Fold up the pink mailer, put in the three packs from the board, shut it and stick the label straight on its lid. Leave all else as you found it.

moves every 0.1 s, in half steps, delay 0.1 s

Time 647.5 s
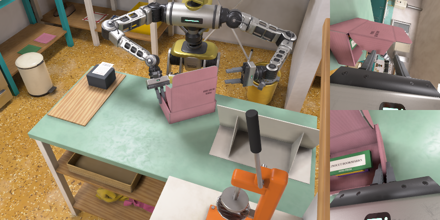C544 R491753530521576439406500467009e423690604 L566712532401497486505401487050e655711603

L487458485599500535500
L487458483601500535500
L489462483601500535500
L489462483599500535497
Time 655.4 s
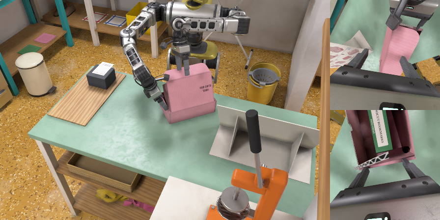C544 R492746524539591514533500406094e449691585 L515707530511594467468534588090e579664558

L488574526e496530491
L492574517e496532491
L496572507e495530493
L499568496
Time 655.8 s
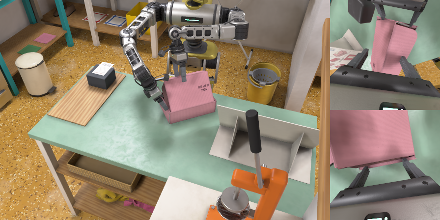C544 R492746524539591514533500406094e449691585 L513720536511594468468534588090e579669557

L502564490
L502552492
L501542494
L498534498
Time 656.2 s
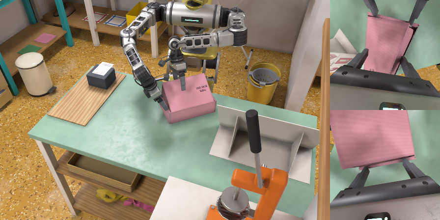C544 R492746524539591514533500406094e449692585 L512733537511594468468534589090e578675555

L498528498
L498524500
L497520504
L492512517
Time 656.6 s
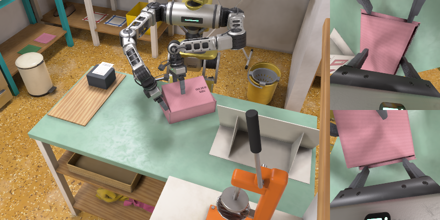C544 R492746524539591514533500406094e449692585 L512739538511594468468533589090e577679555

L490506529
R500510502 L491516525
R496494501500500502494 L494528507
R474458507 L498534500
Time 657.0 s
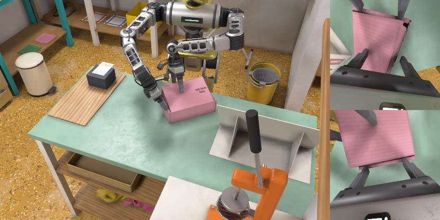C544 R492746524539591514533500406094e448691585 L510742543511594468468534588090e575680555

R452424514498502502494 L500532500
R440434534490504500500e422462549 L500526500e498506500
R438468554484506497500e396480578 L500520498
R434490572478508495493e387494601 L500514498
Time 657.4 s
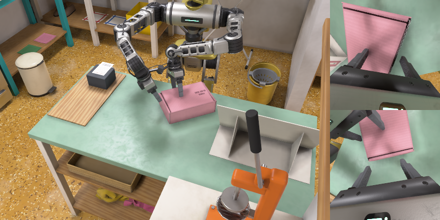C544 R483734528538592510532497405082e439686590 L510748543511594467468535588090e574683555

R430496581471512494500 L500512498
R425498586467514493494 L500510500
R422498590465512493500
R420498588467512493494 L500488498
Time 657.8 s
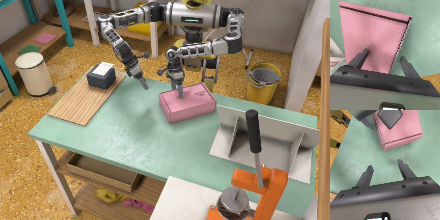C544 R468733544542590487523476406069e415686617 L510750543512594467468535588090e574683555

R417498585467512493500 L503446495
R415496584466514495493 L510412482505500505475
R414494586464514495500 L520410465512502513500
R413496584465512493494 L529422449521502519460
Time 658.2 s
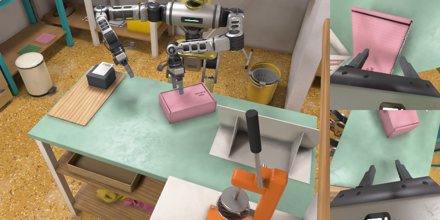C544 R447732565543579457511448415056e406689663 L511738540509595469468532589064e580677555

R411496584467512493500e544498652 L533430440524502523500
R413494586467514493494e559510639 L534434438525504526466e563490501
R418492589464514495500e570522623 L534434438525504528500
R423494594464514495493e581536613 L527444448520502523500
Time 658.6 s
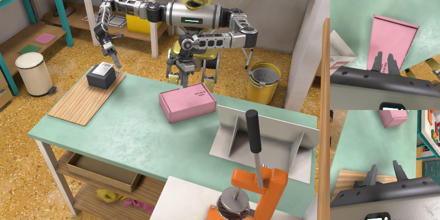C544 R431731581542565437501430429044e415689687 L518724529494599485466512593002e591676555

R426496599466514495500 L514474472512500511500
R430494602466512495494e587574573 L502494492504500503500
R432492602464512495500e583588550
R445494587469510493500
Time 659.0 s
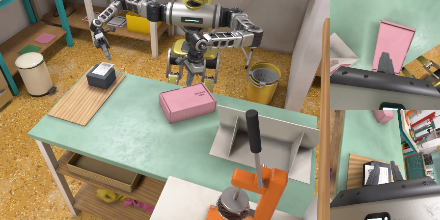C544 R413729605536541416490412453031e437705711 L521717522483598495467499594000e595675555

R466498556480506496500 L502502500
R482500527492502498500
hold
hold
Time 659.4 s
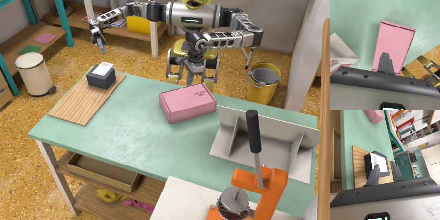C544 R406728615533528410486407466031e442711712 L521717522483598494466500594000e595675555

hold
R500530500
R500560498
R506564481
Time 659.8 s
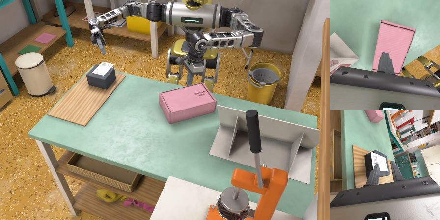C544 R406732615533529410486407465031e442713712 L522717522483598494466500594000e595675555

R514552464
R516534461502498502500
R513518466
R506506481
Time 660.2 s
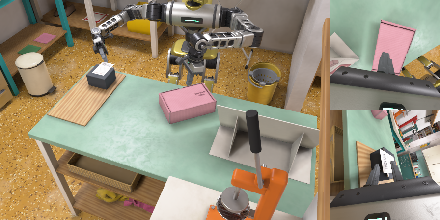C544 R409742608534529410487407465031e440716708 L521717522483598494466500594000e595675555

hold
R500500500
R500500500500500500468
hold
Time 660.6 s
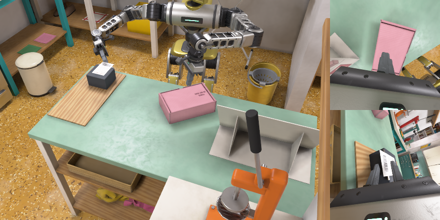C544 R409742607534529411487407465031e439717708 L521717522483598494466500594000e595675555

hold
hold
R502512502
hold
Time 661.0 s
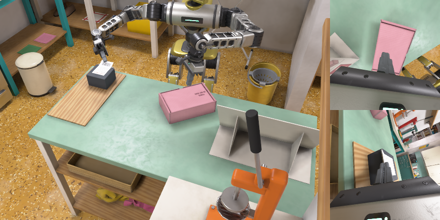C544 R409741607534527410488406467000e440717708 L522717522483598494466500594000e595675555

hold
R502492502
R502468500
R505428497e492462511
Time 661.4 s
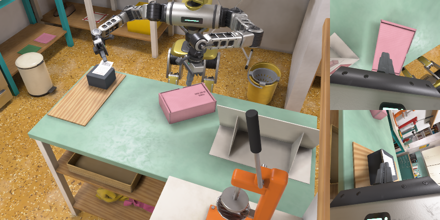C544 R409739606534528410487407466000e440717708 L521717522483598494466500594000e595675555

R510406490e488456510
R533420462502498500500
R555448432504494501500
R567472414510486502500
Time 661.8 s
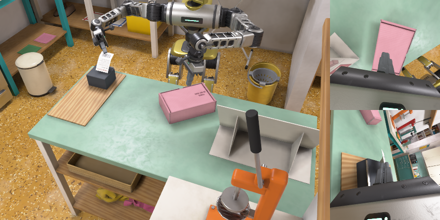C544 R414723601535530411488408464000e437709710 L521717522483598494466500594000e595675555

R571486413515480505500
R575490416520478510500
R578486418524480513500
R582486421523480515500
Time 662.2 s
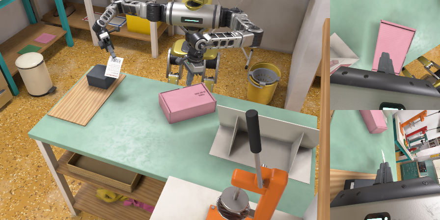C544 R430719582545543422499413451000e423700698 L521717522483598494466500594000e595675555

R587486426521478515500
R590488431518478512500
R592494433511480508500
R594500434504480503500
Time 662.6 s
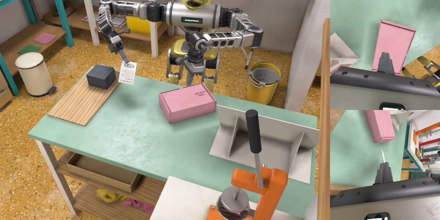C544 R449717567551559437516422440000e409690675 L521717522483598494466500594000e595675555

R596502434497478495500
R597508435490478490500
R599512437485480485500e502498404
R603518446482478480500e507506409
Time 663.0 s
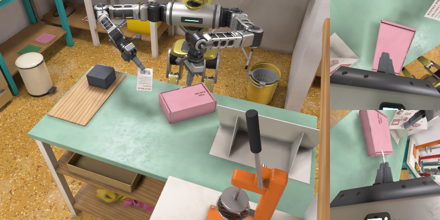C544 R473718551565552445522418448000e406688646 L521717522483598494466500594000e595675555

R606520453481478476500
R609522459483480476500
R610520464486482481500
R609518466489486485500e537536410
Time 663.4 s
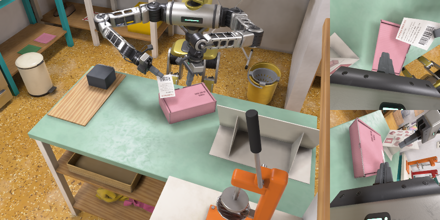C544 R494722543579536451516410460000e409693631 L521717522483598494466500594000e595675555

R603514468494490491500 L500506500
R572508476 L498542498
R538504485 L497576495500500498500
R512502492 L496560497
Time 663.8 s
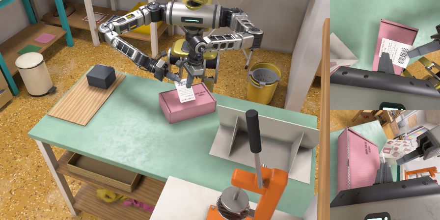C544 R514724538584530455513408464000e417698614 L521723522484598494466500594000e595677555

R500500498
L500500502
L502500500
hold
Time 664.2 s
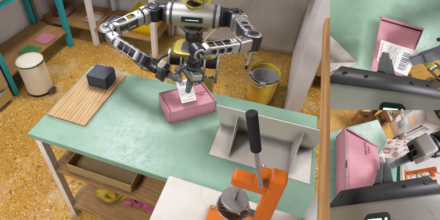C544 R514725537584530454513408464000e418697613 L521728522484599494466500594000e595681554

hold
hold
R493524505498500500500 L500514502500502500500
R488550510498498498500 L500530502
R486562518498498498500 L498546502
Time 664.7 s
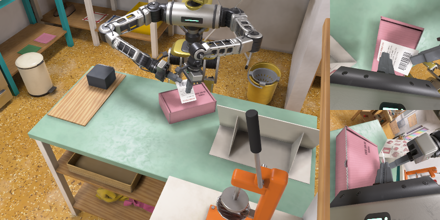C544 R513728538584529454513407465000e417703615 L521730522484599494467500594000e596683554

R489560522 L498552500
R494550519 L500552500
R498540512 L500546500
R499524506 L500540500
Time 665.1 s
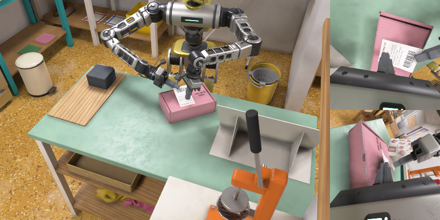C544 R511740542585528455512407465000e417712620 L521741522484599494467500594000e596688554

R500506502500500500513 L500532500
R500494500 L500518500
R500490500
R500492500
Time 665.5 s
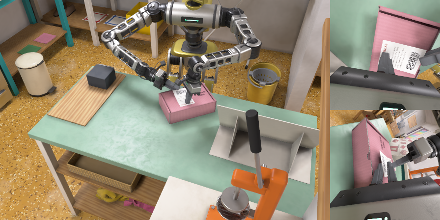C544 R511741542585528455512407466013e417712620 L521745522484598494467500594000e596690554

R496496501
R478492510
R455484519 L500508502500500500520
R426478511 L499494506e502490498
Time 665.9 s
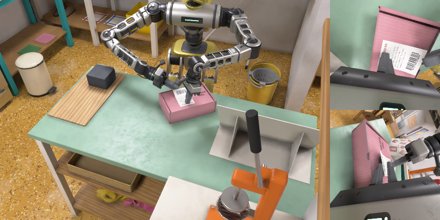C544 R509739543585528455512407465013e416711622 L521745522484599494467500594000e596690554

R402476498500500500507e482504556 L497480514502500500540e502482500
R389474483e488510547 L490476529500500502540
R388472477500500500510e496512530 L484484548500500500540
R399470473e501514513 L485496544500500500530
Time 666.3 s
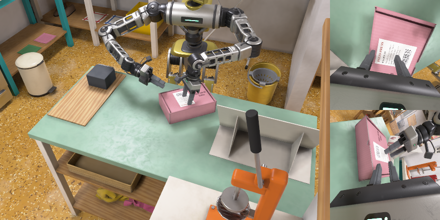C544 R487733543584528454512407465030e412712634 L519742527483598494467500594075e596687554

R414476474e504512499 L487506532
R451488481 L494518517
R483496492 L499524506
L500522500
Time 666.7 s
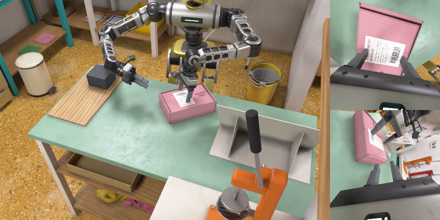C544 R472729538585528455512407465030e412714634 L517744533483598494467500594090e596688554

L500514500
L500498500
L500484500502500500462
L500480500
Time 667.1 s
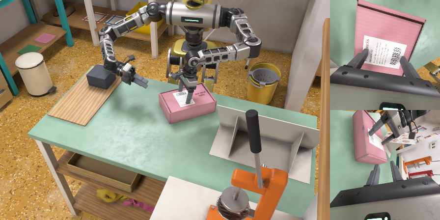C544 R472729538585528454512407465030e412714634 L517745533484598494467501594090e596688554

hold
L500506500
L500520500
L500524500
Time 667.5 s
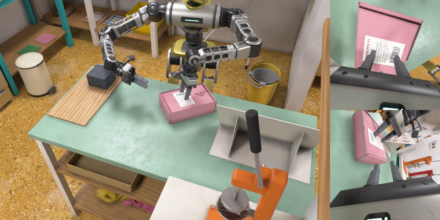C544 R472729538584528454512407466030e412714634 L517743533483598494467500594052e596688554

L500516500
L500498500
L500484500502500498462
L500478500
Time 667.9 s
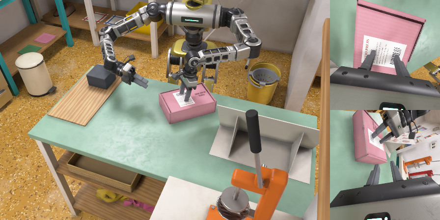C544 R472729538584528454512407466030e412714634 L517745533484598494467500594052e596689554

hold
L500508500
L500522498
L500524500
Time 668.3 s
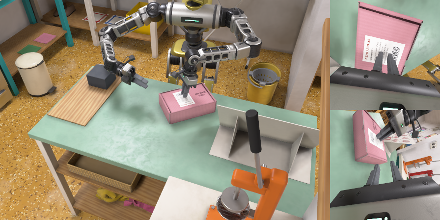C544 R472729538584528454512407465030e412714634 L517744533484599495467500594014e596689554

L498514500
L498496500
L500482502e500484500
L500480500
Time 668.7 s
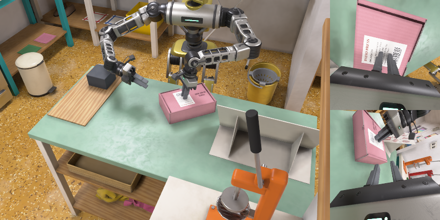C544 R472729538584528454512407466030e412714634 L517745532484599494467500594014e596690554

L500490500
hold
hold
L500466500500500500505
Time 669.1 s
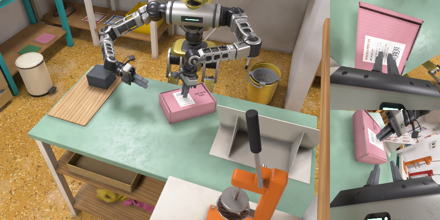C544 R472729538584528454512407465030e412713634 L517743532484599495467500594014e596687554

L500432498500500500511
L500418498
L500420498500500500505
L500420498
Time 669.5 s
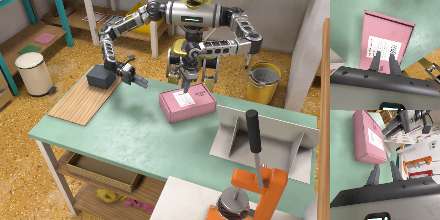C544 R472729538585528454512407466030e412713634 L517731532484598494467500594025e596682554

L502426498e496456507
L500454500e497472505
hold
L500500498
